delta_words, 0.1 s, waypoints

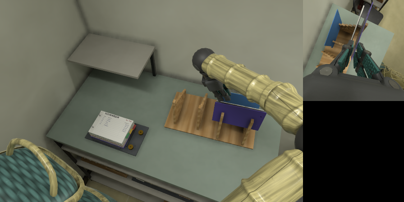R 218 861 633, 41 91 -5, -25 6 -97, 12. Base. Camera 1213, -9 80 59, 99 11 0

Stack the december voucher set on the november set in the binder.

R left 2 down 5 away 17 tipnear 4 cw 4 tipright 4 B500500500
